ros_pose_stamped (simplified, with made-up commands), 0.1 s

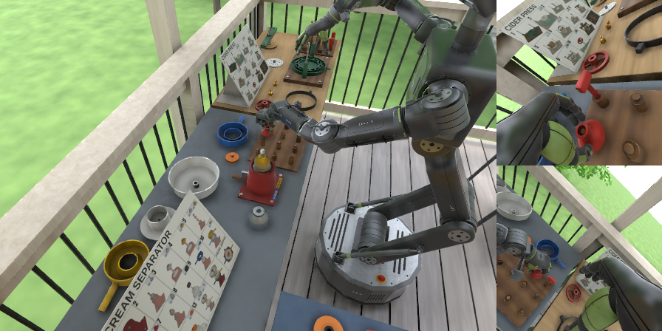R 478 -178 391, -1 0 -100, 96 26 -1, 96, tips 15 -12 123, 21 106 124, 4 106 125, -13 107 122, -28 104 102. L 611 -53 57, 5 -5 -100, -75 66 -7, 38, tips 15 -20 124, 24 -73 125, 6 -73 126, -10 -40 66, -22 -39 59. Base. Camera 248 1006 964, 28 -64 -72, -92 -39 -1
right_pose: {position: {x: 0.4780, y: -0.1781, z: 0.3908}, orientation: {x: -0.607, y: -0.795, z: 0.001, w: 0.006}}
right_gripper: {position: 0.0960}
right_thumb: {thumb_x: 0.0150, thumb_y: -0.0120, thumb_z: 0.1231}
right_index: {index_x: 0.0211, index_y: 0.1056, index_z: 0.1242}
right_middle: {middle_x: 0.0040, middle_y: 0.1063, middle_z: 0.1253}
right_ring: {ring_x: -0.0125, ring_y: 0.1067, ring_z: 0.1216}
right_little: {little_x: -0.0281, little_y: 0.1044, little_z: 0.1022}
left_pose: {position: {x: 0.6112, y: -0.0532, z: 0.0572}, orientation: {x: -0.413, y: 0.910, z: -0.034, w: 0.010}}
left_gripper: {position: 0.0380}
left_thumb: {thumb_x: 0.0149, thumb_y: -0.0201, thumb_z: 0.1243}
left_index: {index_x: 0.0237, index_y: -0.0731, index_z: 0.1250}
left_middle: {middle_x: 0.0062, middle_y: -0.0731, middle_z: 0.1255}
left_ring: {ring_x: -0.0100, ring_y: -0.0402, ring_z: 0.0659}
left_little: {little_x: -0.0215, little_y: -0.0391, little_z: 0.0595}
base: {forward: 0.0000, left: 0.0000, turn_left: 0.000}

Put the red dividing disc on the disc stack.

right_pose: {position: {x: 0.4780, y: -0.1783, z: 0.3908}, orientation: {x: -0.607, y: -0.794, z: 0.002, w: 0.005}}
left_pose: {position: {x: 0.6110, y: -0.0527, z: 0.0576}, orientation: {x: -0.413, y: 0.910, z: -0.034, w: 0.010}}
left_gripper: {position: 0.0367}
left_thumb: {thumb_x: 0.0149, thumb_y: -0.0225, thumb_z: 0.1243}
left_index: {index_x: 0.0237, index_y: -0.0712, index_z: 0.1251}
left_middle: {middle_x: 0.0062, middle_y: -0.0707, middle_z: 0.1255}
left_ring: {ring_x: -0.0101, ring_y: -0.0403, ring_z: 0.0658}
left_little: {little_x: -0.0213, little_y: -0.0391, little_z: 0.0595}
